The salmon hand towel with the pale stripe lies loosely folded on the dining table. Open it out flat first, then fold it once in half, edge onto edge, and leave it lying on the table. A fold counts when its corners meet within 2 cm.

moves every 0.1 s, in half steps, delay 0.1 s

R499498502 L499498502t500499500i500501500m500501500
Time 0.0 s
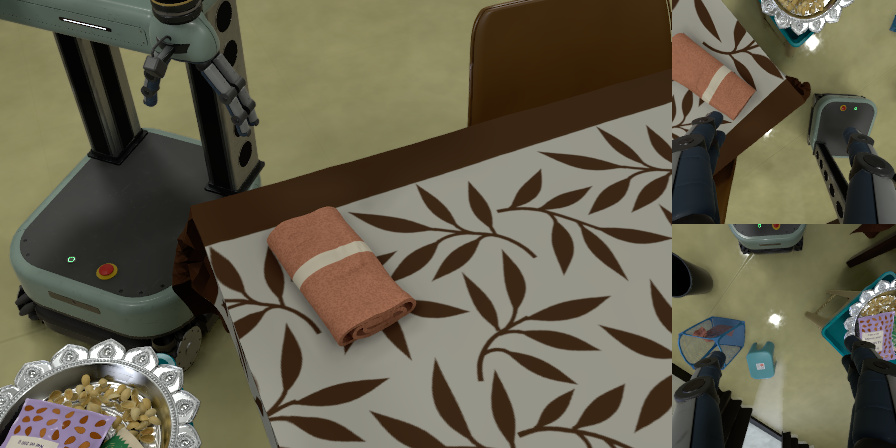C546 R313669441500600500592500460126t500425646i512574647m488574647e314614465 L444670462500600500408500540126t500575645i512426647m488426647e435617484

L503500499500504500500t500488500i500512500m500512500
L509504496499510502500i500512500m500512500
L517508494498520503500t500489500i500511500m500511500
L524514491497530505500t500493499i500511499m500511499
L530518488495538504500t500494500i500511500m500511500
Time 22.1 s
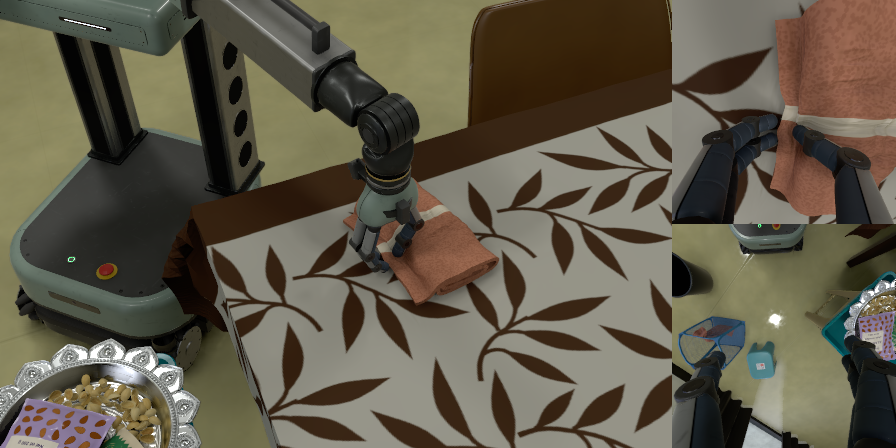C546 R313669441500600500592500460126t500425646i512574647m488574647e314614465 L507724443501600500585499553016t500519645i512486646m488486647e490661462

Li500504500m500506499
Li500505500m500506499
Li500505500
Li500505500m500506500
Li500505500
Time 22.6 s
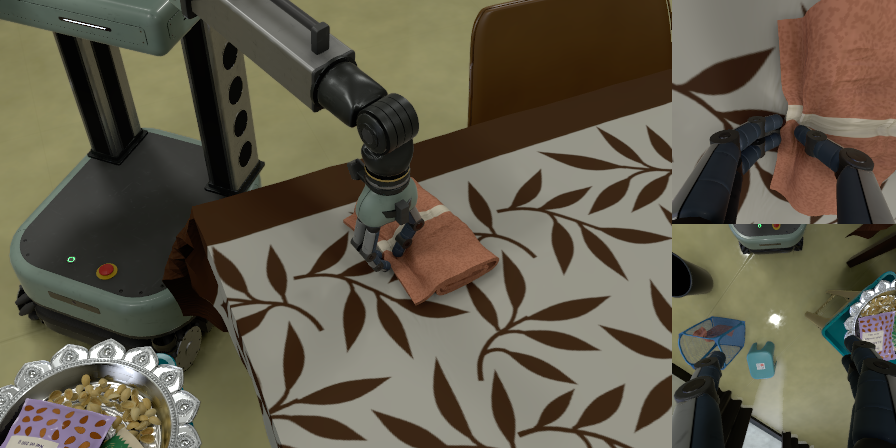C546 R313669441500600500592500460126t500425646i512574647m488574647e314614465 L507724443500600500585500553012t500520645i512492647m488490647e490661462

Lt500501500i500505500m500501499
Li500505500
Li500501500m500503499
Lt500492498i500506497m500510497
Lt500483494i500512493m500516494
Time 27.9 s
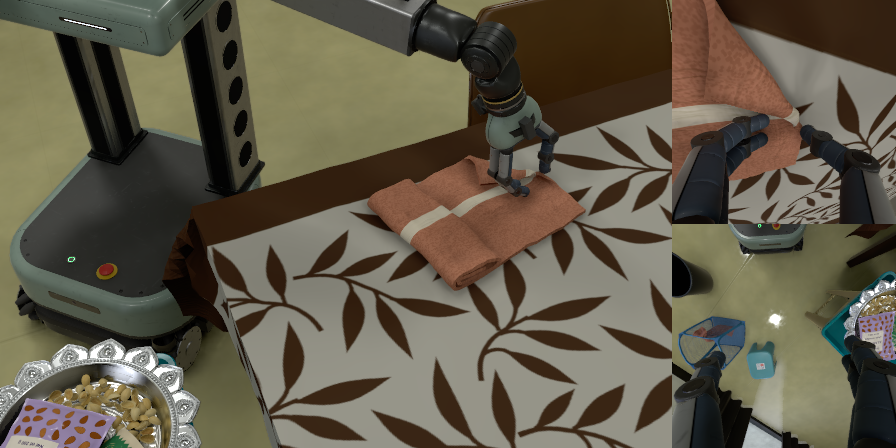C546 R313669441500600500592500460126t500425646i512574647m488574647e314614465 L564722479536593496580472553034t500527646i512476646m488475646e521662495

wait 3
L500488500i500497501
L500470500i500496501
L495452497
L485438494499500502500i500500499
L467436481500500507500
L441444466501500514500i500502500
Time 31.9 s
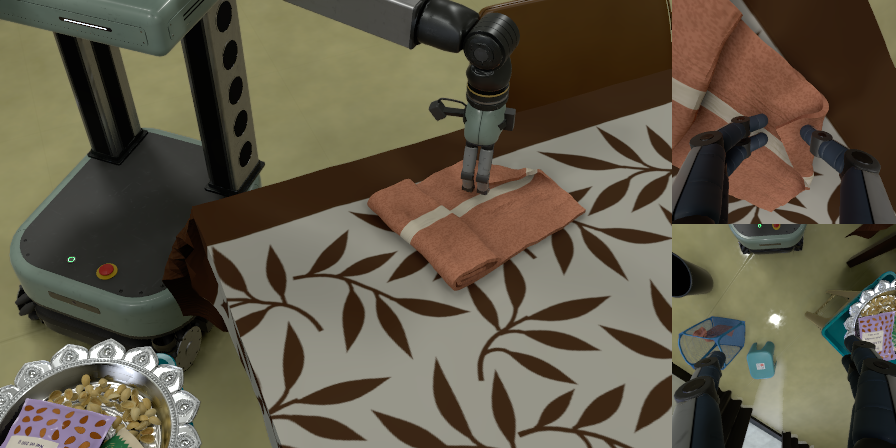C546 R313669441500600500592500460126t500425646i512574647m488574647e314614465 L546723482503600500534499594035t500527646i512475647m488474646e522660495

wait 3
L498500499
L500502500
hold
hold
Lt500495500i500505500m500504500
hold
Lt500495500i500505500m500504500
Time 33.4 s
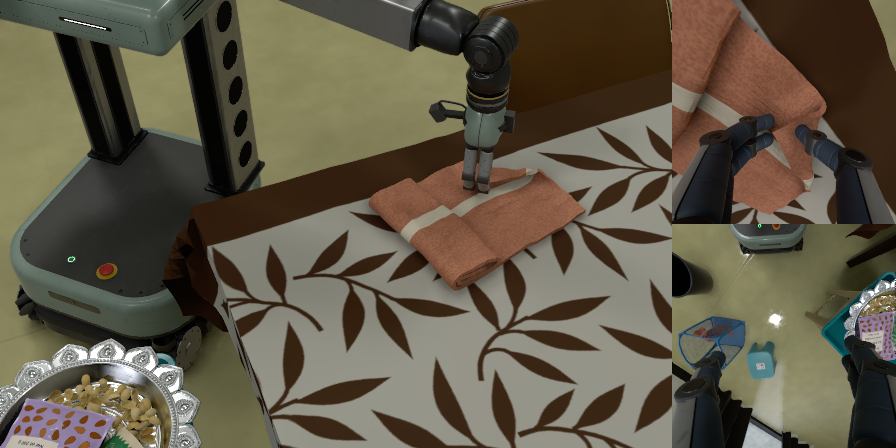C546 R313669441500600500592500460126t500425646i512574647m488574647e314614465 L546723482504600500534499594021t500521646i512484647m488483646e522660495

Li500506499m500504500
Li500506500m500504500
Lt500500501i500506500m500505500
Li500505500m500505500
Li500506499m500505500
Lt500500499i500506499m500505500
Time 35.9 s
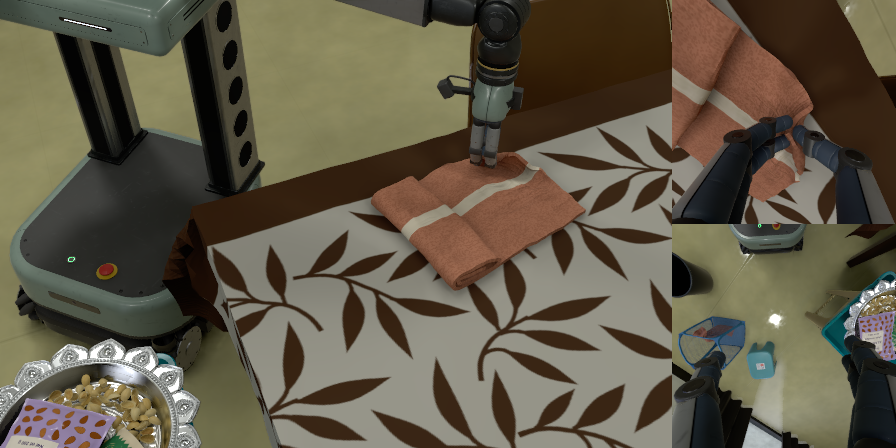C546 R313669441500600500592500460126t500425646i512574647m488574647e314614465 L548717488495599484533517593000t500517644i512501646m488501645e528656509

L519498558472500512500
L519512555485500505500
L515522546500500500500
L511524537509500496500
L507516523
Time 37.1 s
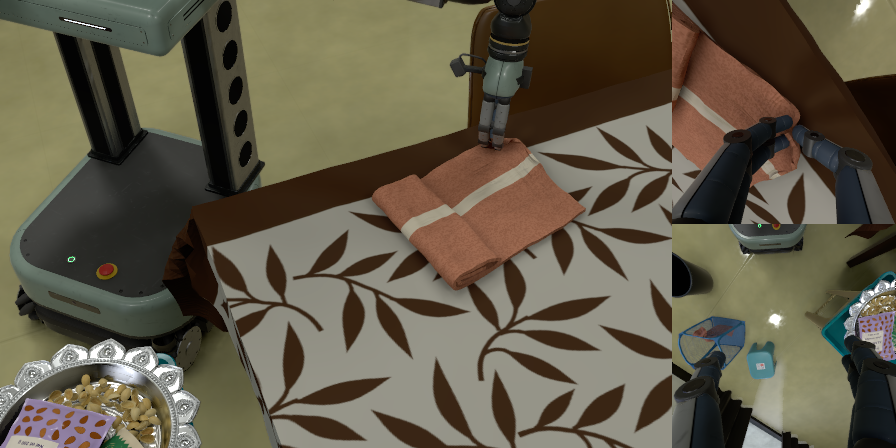C546 R313669441500600500592500460126t500425646i512574647m488574647e314614465 L552721500492597477533524591000t500517644i512501646m488500645e534660522

Lt500509502i500475501m500477502
Lt500512503i500477501m500476502
Lt500507501i500487500m500486501
Lt500502500i500495500m500494500
Lm500499500
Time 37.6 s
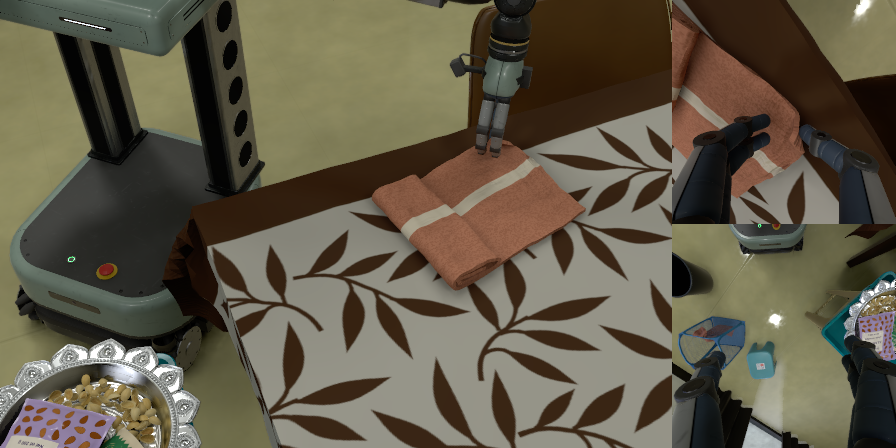C546 R313669441500600500592500460126t500425646i512574647m488574647e314614465 L552721500492597477533524591035t500527646i512475646m488474647e534660522

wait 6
L497488501
L497470501
L496452495501502498500
L491438488501504498500
L481440468503512495500
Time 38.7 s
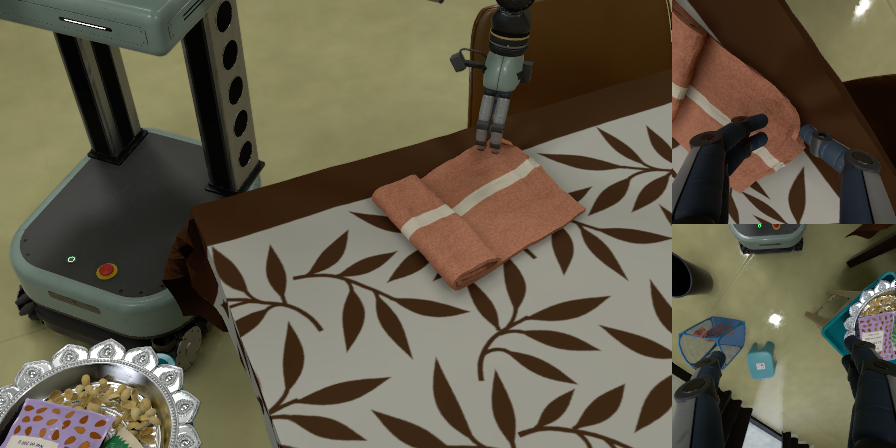C546 R313669441500600500592500460126t500425646i512574647m488574647e314614465 L552716500492597477534524591035t500526645i512475646m488474647e533655522

L467448446508524491500
L454460424510532487500
L448466411513538486500
L445470408513540486500
L444472405513542486500
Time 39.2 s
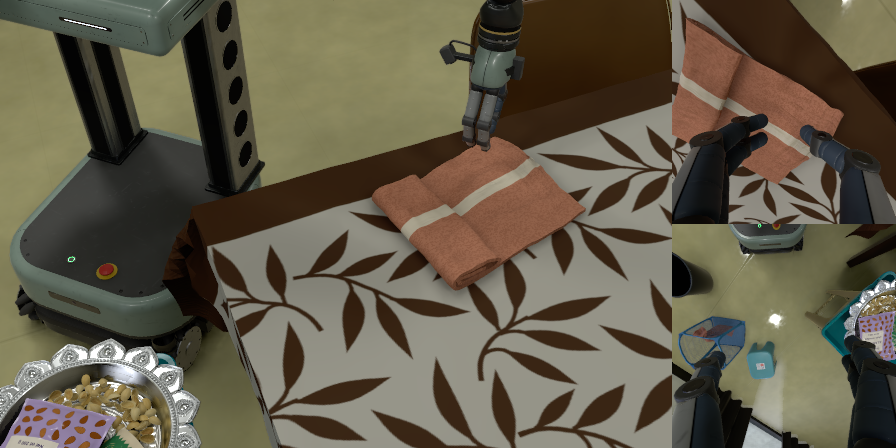C546 R313669441500600500592500460126t500425646i512574647m488574647e314614465 L545707487495599485552516584035t500526645i512475646m488474647e524647505

L444470405513542486500
L444470405513542489500
L448472411512538491500
L452476421512534491500
L461480436511528493500
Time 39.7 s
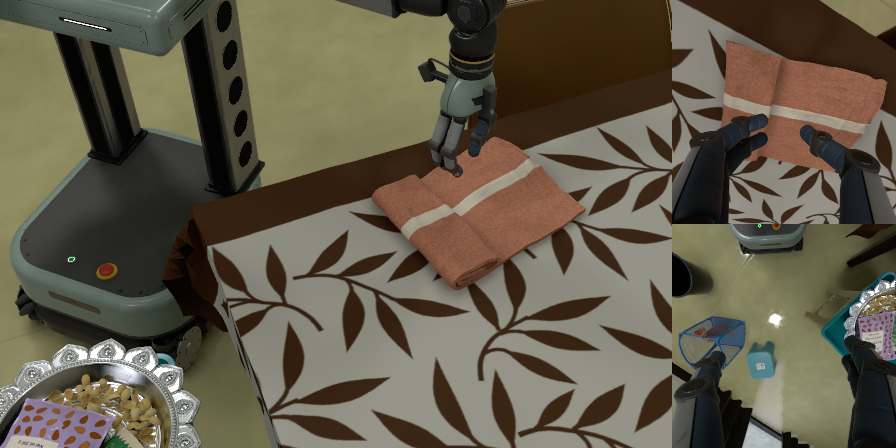C546 R313669441500600500592500460126t500425646i512574647m488574647e314614465 L534702468501600495575503566035t500526645i512475646m488474647e512642484

L470482452507522495500
L480488470505514499500
L489492484
hold
hold
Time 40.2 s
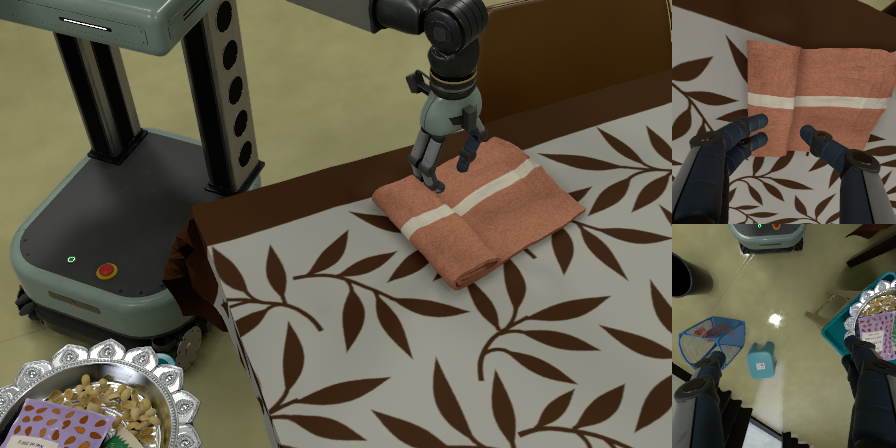C546 R313669441500600500592500460126t500425646i512574647m488574647e314614465 L529700460503600499583498556035t500526645i512475646m488474647e508640476

hold
L499516502493502505500
L501538505484506511500
L504562509473510519500
L506576510469512521500
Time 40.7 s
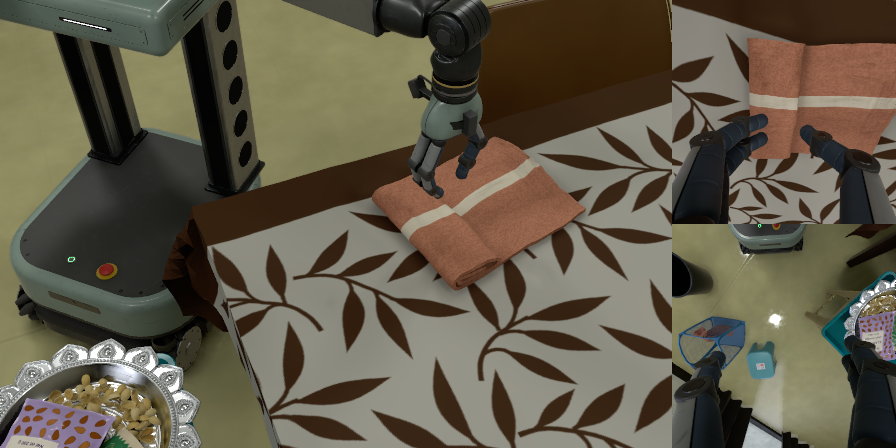C546 R313669441500600500592500460126t500425646i512574647m488574647e314614465 L529705460497600492584507554035t500526645i512475646m488474647e511645480

L503578506471510518500
L501572505479506513500
L501560503488504509500
L499548502
L499530502
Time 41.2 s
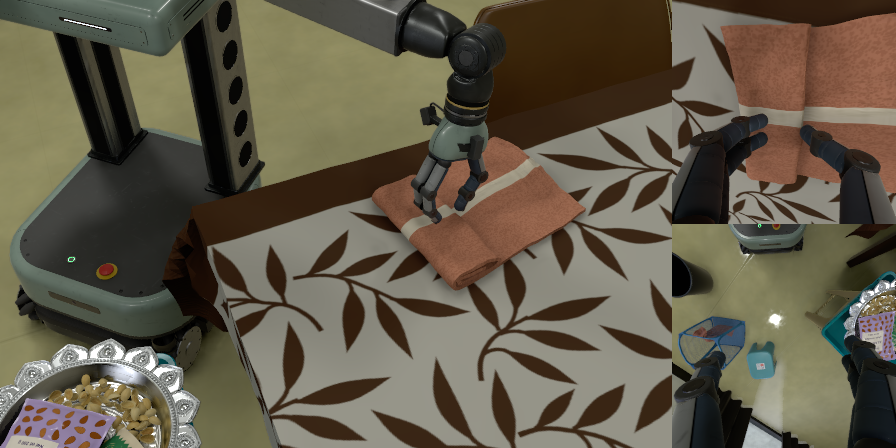C546 R313669441500600500592500460126t500425646i512574647m488574647e314614465 L530720460487597479585522548035t500526645i512475646m488474647e517659488

hold
hold
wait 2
Lt500495500i500505500m500506500
hold
Lt500495500
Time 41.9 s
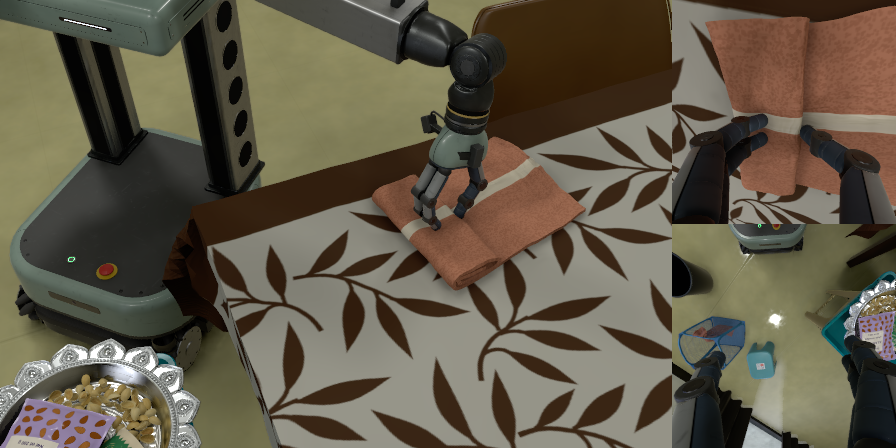C546 R313669441500600500592500460126t500425646i512574647m488574647e314614465 L530722461486597479585522547031t500524645i512476647m488476647e517660488

Lt500495500i500505500m500506500
Lt500495500i500505500m500506500
Lt500495500i500505500m500506500
Lt500495500i500506500m500507499
Lt500495500i500506500m500507499
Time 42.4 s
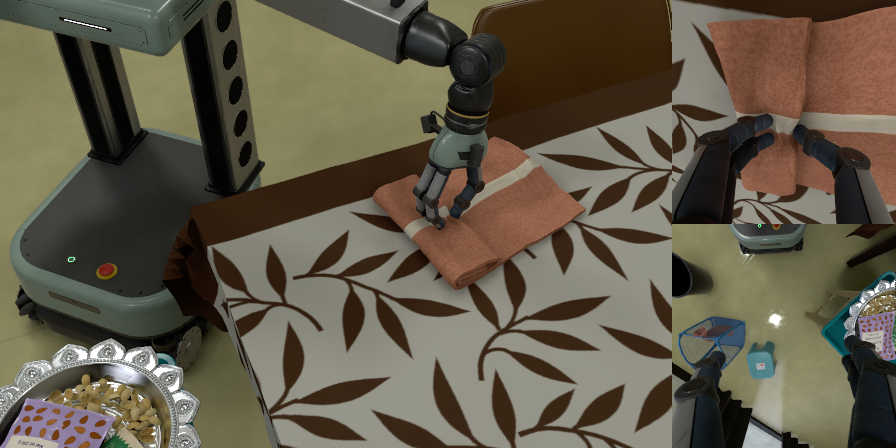C546 R313669441500600500592500460126t500425646i512574647m488574647e314614465 L530722461486597479585522547018t500517646i512481647m488483647e517660488

Lt500495500i500506499m500507499
Lt500495500i500507499m500506500
Lt500495500i500507499m500506500
Lt500494500m500506500
Lt500494500i500506500m500508499
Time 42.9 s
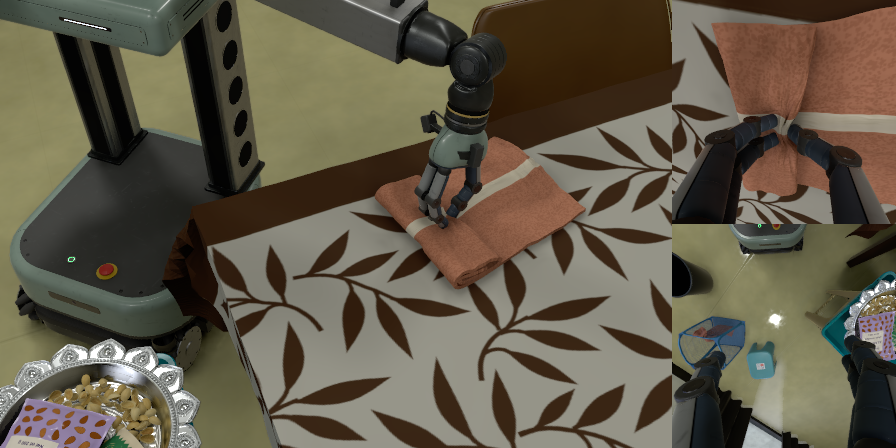C546 R313669441500600500592500460126t500425646i512574647m488574647e314614465 L530722461486597479585522547007t500512646i512487647m488489648e517660488

Lt500493499i500506499m500506498
Lt500498498i500507499m500504498
Lt500495498i500503499m500506498
Lt500487494i500509496m500512495
Lt500478489i500515493m500519492
Lt500472484i500520490m500524488
Lt500473485
Lm500523489
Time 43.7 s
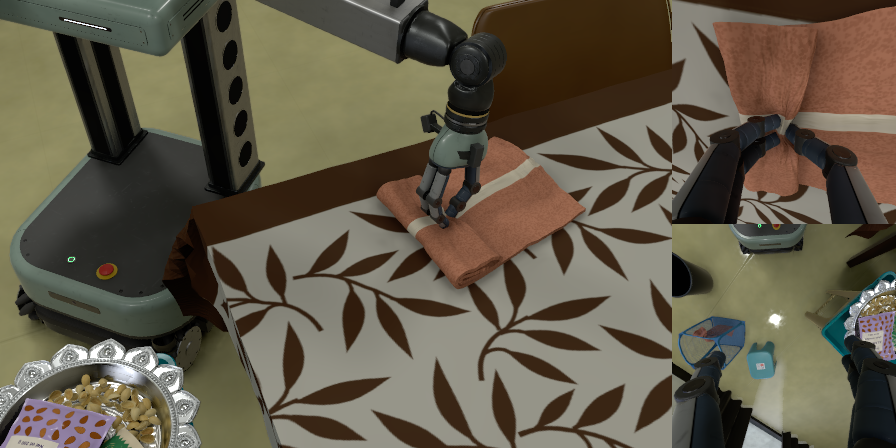C546 R313669441500600500592500460126t500425646i512574647m488574647e314614465 L530722461486597479585522547002t500509646i512490647m488490648e517660488

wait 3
L491484495504498498500
L482470487509498496500
L470456480515498495500
L461454472517498494500
L444462465520498489500
L430472457522498485500
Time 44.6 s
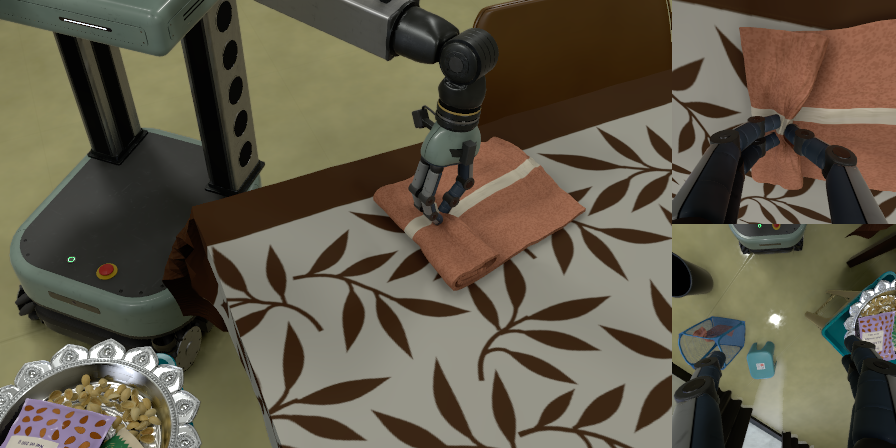C546 R313669441500600500592500460126t500425646i512574647m488574647e314614465 L525716457490598486585516550002t500509646i512490647m488490648e510653480

L423486453523498481500
L425498454523498481500
L430510457518500481500
L434518462516500481500
L438526464511500481500
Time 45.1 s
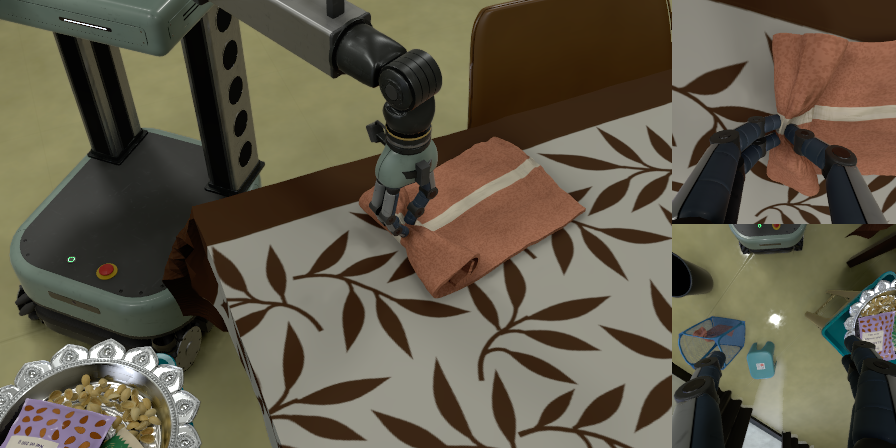C546 R313669441500600500592500460126t500425646i512574647m488574647e314614465 L511715448502600502585497552001t500509646i512490646m488490648e491653465

L441528466511500481500
L450526471509500484500
L462520478507500488500
L477512489
L487504495502500497500
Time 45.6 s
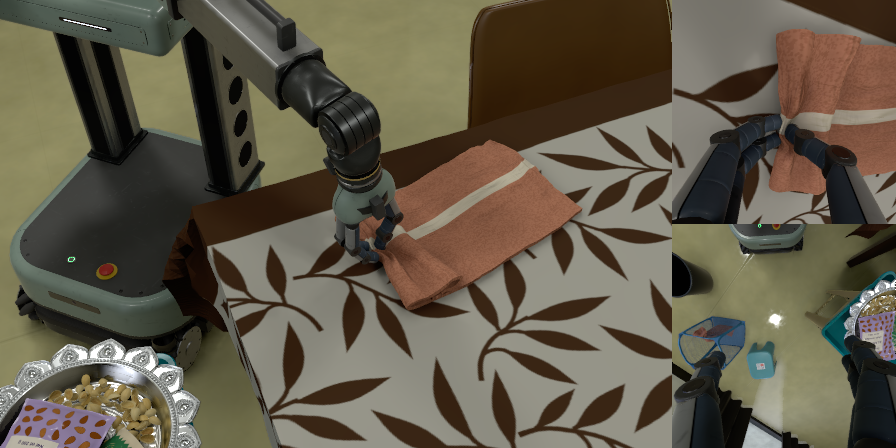C546 R313669441500600500592500460126t500425646i512574647m488574647e314614465 L501720442514599509584484552001t500509646i512491646m488491648e478658457

hold
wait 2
Lt500475485i500518492
Lt500484491i500510495m500513493
Lt500503497i500496499m500497497
Lt500515499i500485500m500485499
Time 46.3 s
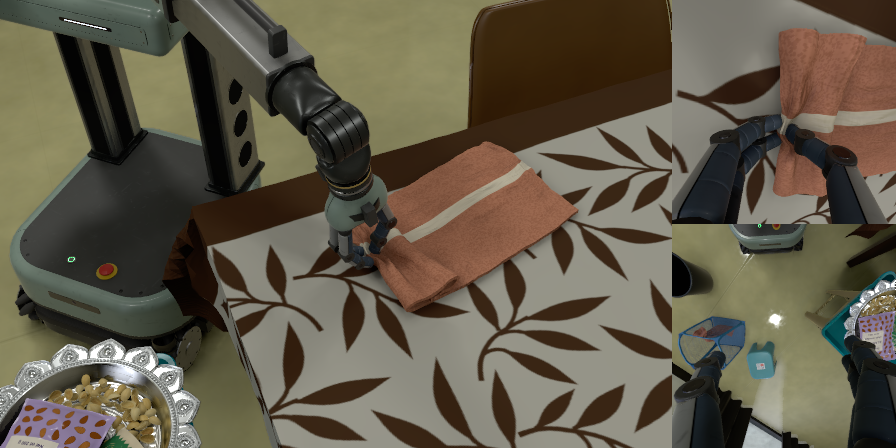C546 R313669441500600500592500460126t500425646i512574647m488574647e314614465 L500721442515599509584483551003t500510646i512490646m488490647e477659457

Lt500518500i500484501m500483500
Lt500516501i500486501
Lt500507500i500494500m500494500
Lt500501500i500499500
hold
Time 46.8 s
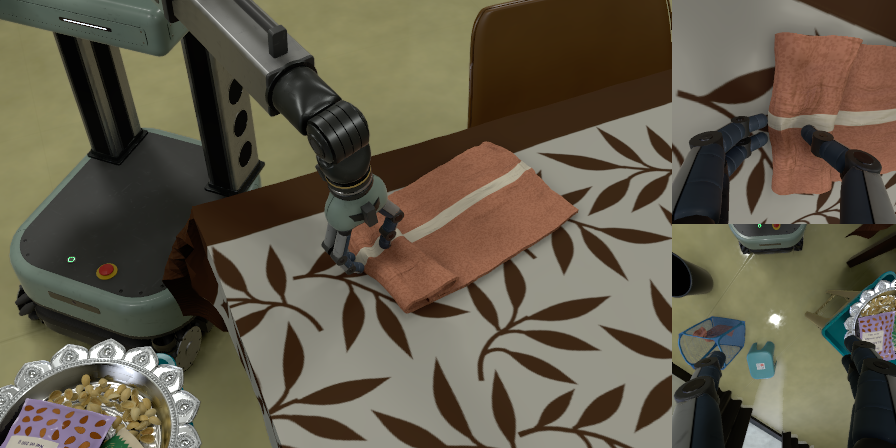C546 R313669441500600500592500460126t500425646i512574647m488574647e314614465 L500721442515599509584483551035t500527646i512475646m488474647e477659457

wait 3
L497494501
L497480501
L499462502
L503446502499500502500
L508440507497500505500
L518446513490502513500
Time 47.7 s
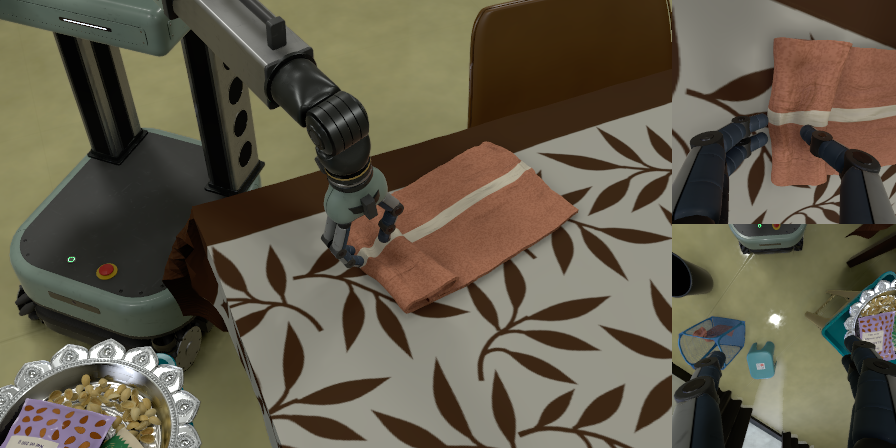C546 R313669441500600500592500460126t500425646i512574647m488574647e314614465 L500715442514599509584483552035t500527646i512475646m488474647e478652458

L528458519482502522500
L537468524478500529500
L540472526475500534500
L541474529475500534500
L542476527474502533500
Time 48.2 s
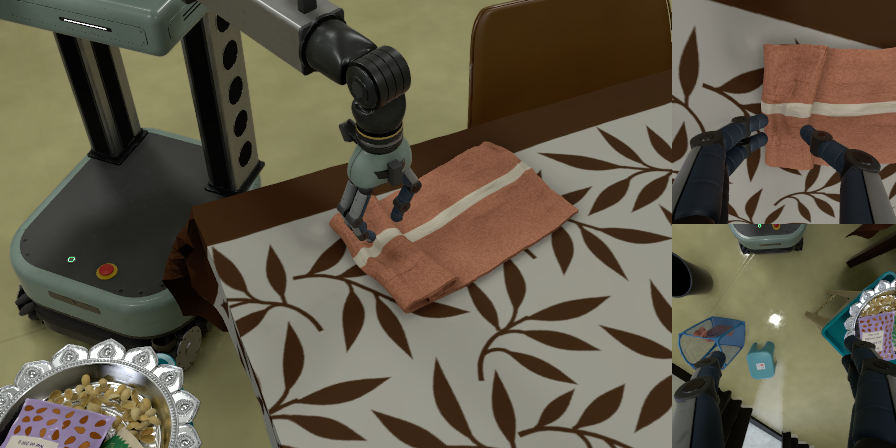C546 R313669441500600500592500460126t500425646i512574647m488574647e314614465 L506707446496600496585505552035t500527646i512475646m488474647e494646468

L539478525476502530500
L532480521480500526500
L525484517486500520500
L516488512489500515500
L509492508
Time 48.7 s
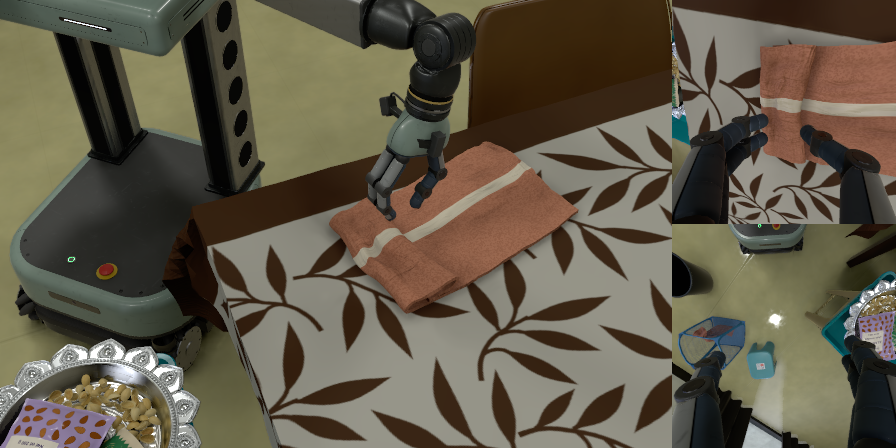C546 R313669441500600500592500460126t500425646i512574647m488574647e314614465 L513704450478596482582529549035t500527646i512475646m488474647e508646478

hold
hold
hold
L495514497
L490532494499502502500
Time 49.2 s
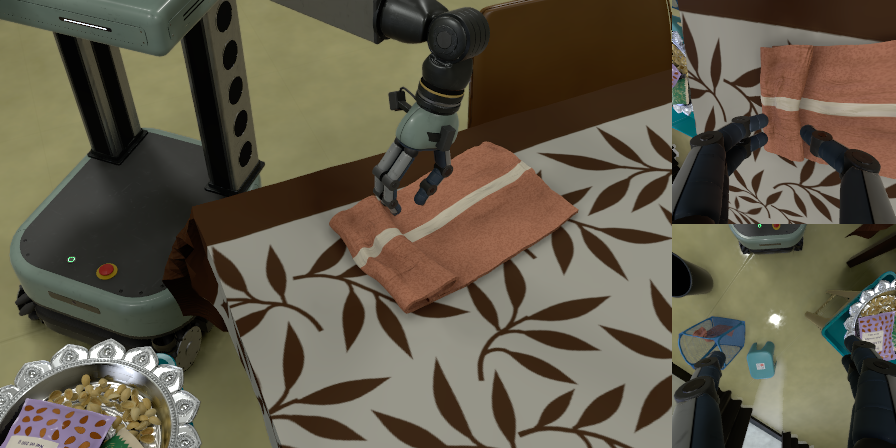C546 R313669441500600500592500460126t500425646i512574647m488574647e314614465 L514703451475595480582532548035t500527646i512475646m488474647e510646479

L485550489500502504500
L485560486
L487562490500500504500
L491558495499500502500
L497550498
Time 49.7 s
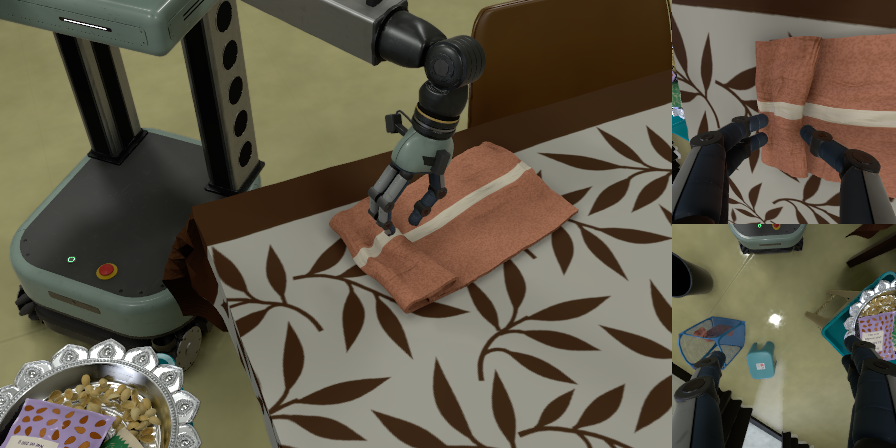C546 R313669441500600500592500460126t500425646i512574647m488574647e314614465 L512714448472594480581534547035t500527646i512475646m488474647e509657477

L498538499
L497524501
hold
hold
hold
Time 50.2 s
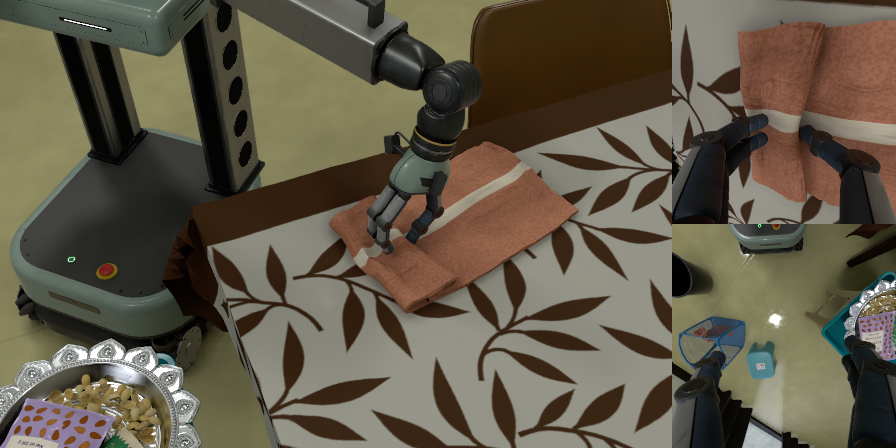C546 R313669441500600500592500460126t500425646i512574647m488574647e314614465 L511721448472594479581534547035t500527646i512475646m488474647e509661477

hold
Lt500495500i500505500m500505500
hold
Lt500495500i500505500m500505500
Lt500495500i500505500m500505500
Lt500495500i500505500m500505500
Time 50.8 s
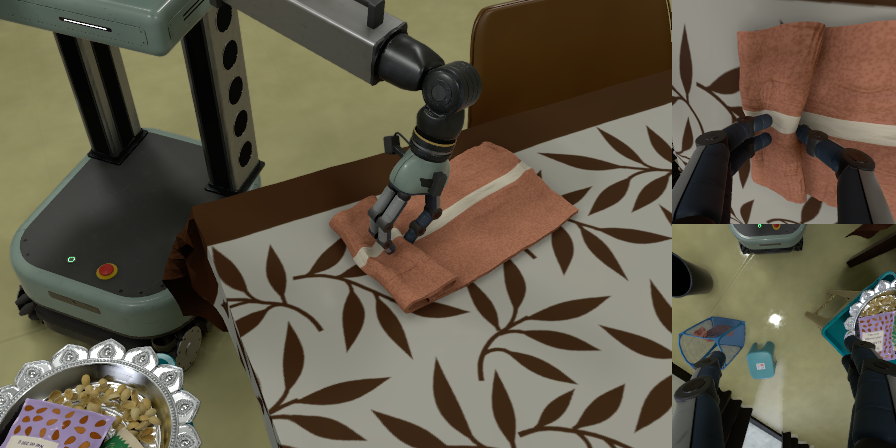C546 R313669441500600500592500460126t500425646i512574647m488574647e314614465 L511721448472594479581534547024t500521646i512480647m488480647e509661477

Lt500495500i500505500m500505500
Lt500495500i500505500m500505500
Lt500495500i500505500m500505500
Lt500495500i500505500m500505500
Lt500495500i500505500m500505500
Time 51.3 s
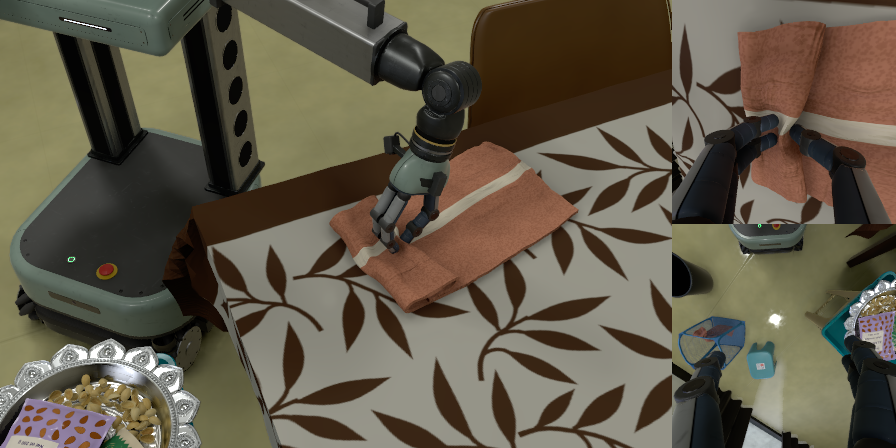C546 R313669441500600500592500460126t500425646i512574647m488574647e314614465 L511721448472594479581534547009t500513646i512487647m488487647e509661477

Lt500495500i500505500m500505500
Lt500494500i500506500m500506500
Lt500494499i500506499m500506499
Lt500493499i500507499m500507499
Lt500498499i500508499m500508499
hold
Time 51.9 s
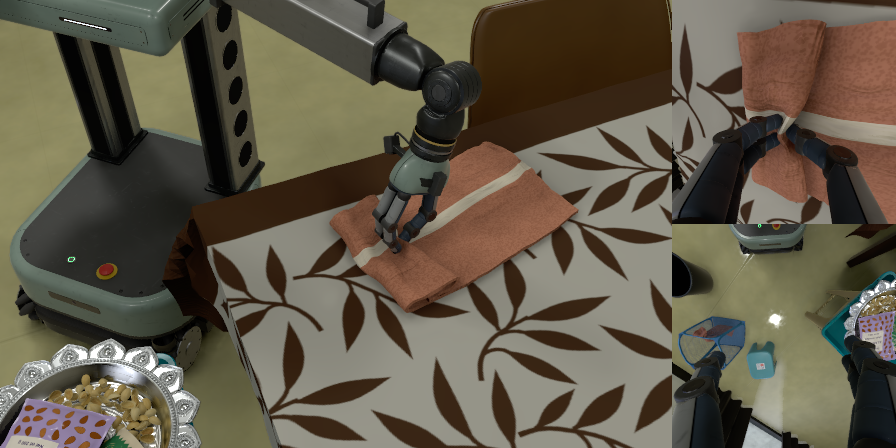C546 R313669441500600500592500460126t500425646i512574647m488574647e314614465 L511721448472594479581534547002t500510647i512491648m488491648e509661477

Lt500490496i500507497m500507497
Lt500479491i500513493m500513493
Lt500472485i500519489m500519489
Lt500472484i500520489m500520489
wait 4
L490484494505500496500
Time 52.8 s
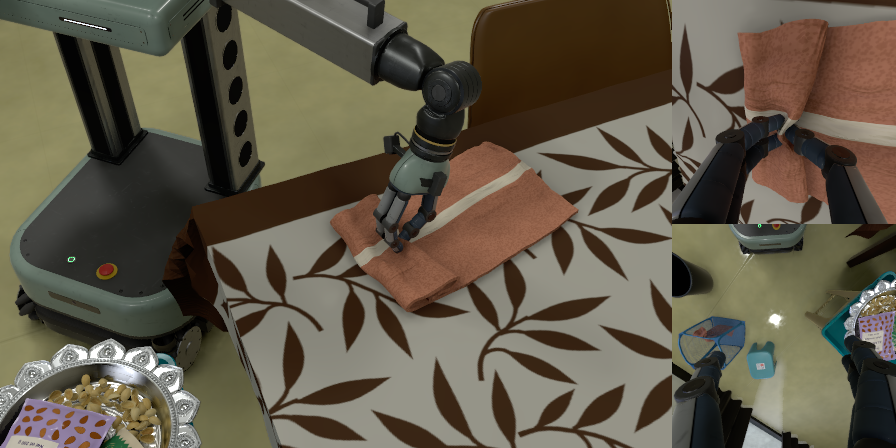C546 R313669441500600500592500460126t500425646i512574647m488574647e314614465 L511721448472594479581534547000t500509647i512493647m488493647e509661477

L479470488510500492500
L468458479514500488500
L460456474517500482500
L448464470519500476500
L438474464520500470500
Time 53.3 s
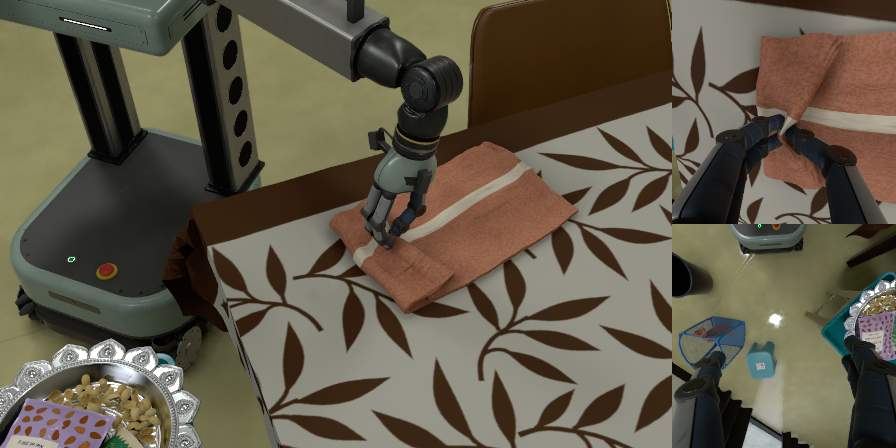C546 R313669441500600500592500460126t500425646i512574647m488574647e314614465 L505715444482598489584522550000t500509647i512493647m488493647e499654469

L431486460519500467500
L431496460519500467500
L433508463517500471500
L439516466515500474500
L442526468513500478500
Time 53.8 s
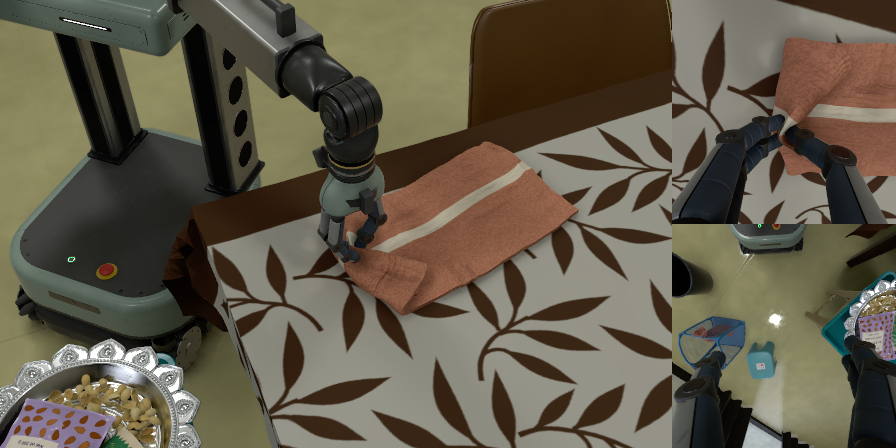C546 R313669441500600500592500460126t500425646i512574647m488574647e314614465 L493715437503600502586496551000t500509647i512494647m488494647e476653457

L447530469512500479500
L453526473510500483500
L464520479507500488500
L477512489504500493500
hold
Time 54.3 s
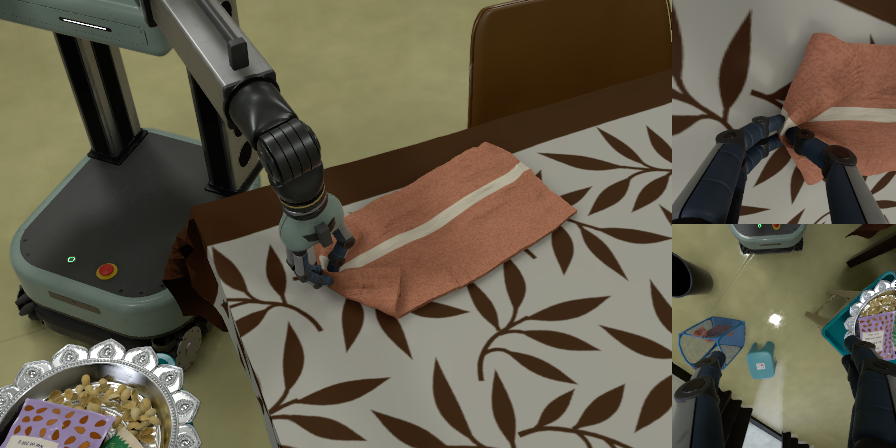C546 R313669441500600500592500460126t500425646i512574647m488574647e314614465 L484720432514599509585483551000t500509647i512494647m488494647e463658449

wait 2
Lt500474485m500518491
Lt500483490i500510494m500510494
L498498499t500502497i500494499m500494499
Lt500515499i500483500m500483500
Lt500517499i500481500m500481500
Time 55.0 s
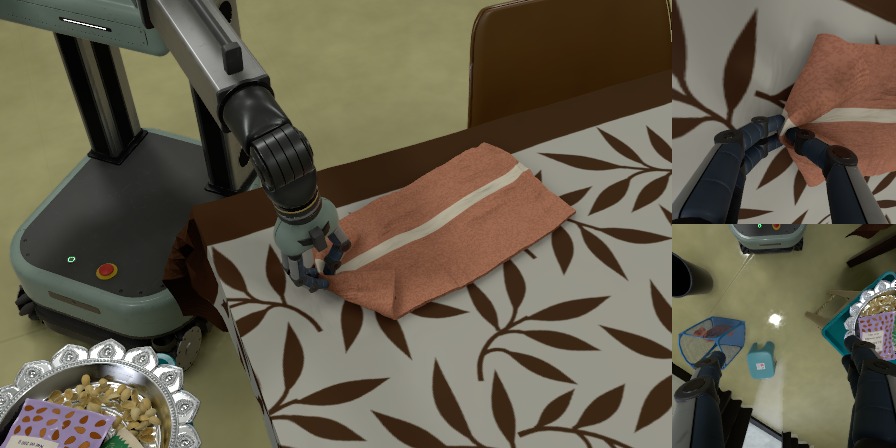C546 R313669441500600500592500460126t500425646i512574647m488574647e314614465 L484721431515599509584483551002t500511645i512491646m488491646e463658448

Lt500517500i500485500
Lt500509500i500493500m500493500
Lt500502500i500499500m500499500
Lt500498500
hold
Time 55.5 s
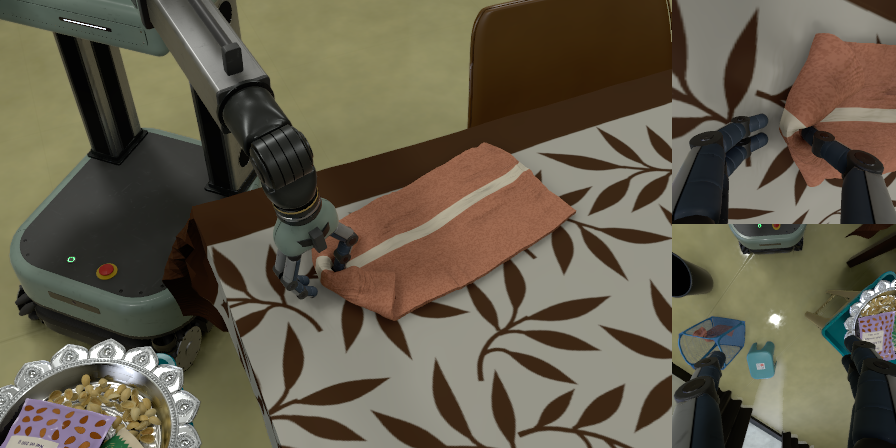C546 R313669441500600500592500460126t500425646i512574647m488574647e314614465 L484721431515599509585483551035t500527645i512475646m488475646e463658448

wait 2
L499494502
L499478502
L501458503
L508440507498500503500
L518434513495500509500
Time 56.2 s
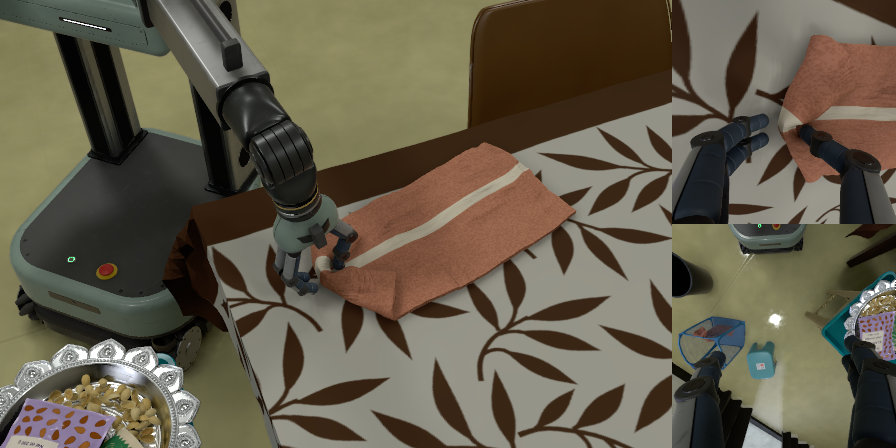C546 R313669441500600500592500460126t500425646i512574647m488574647e314614465 L484717432515599509585483551033t500526645i512476646m488476646e463654449

L534438522491500516500
L544450528488500521500
L544462528488500521500
L535474523490500517500
L521484515
